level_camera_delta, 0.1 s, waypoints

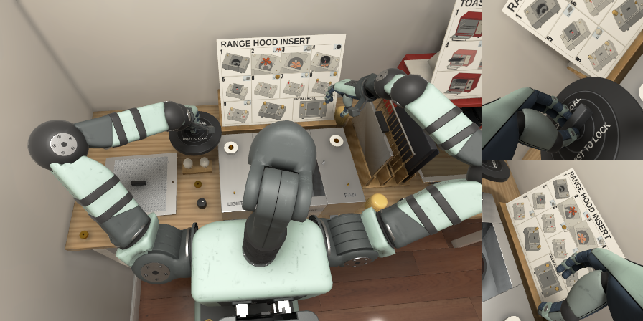R 287 657 548, 0 100 1, -49 -1 87, 48, tips 12 9 105, 20 69 106, 5 70 105, -8 34 55. L -141 756 539, 0 100 -1, -2 -1 -100, 9, tips 14 -29 104, 20 -51 105, 6 -50 105, -8 -36 47. Base. Camera 975, 1 87 49, 100 -1 0

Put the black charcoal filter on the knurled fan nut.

R500500500500500500501t500500500i500500500m500500500r500500500 L528484486500500500491t500488496i499505498m499508496r500500500 B500500500
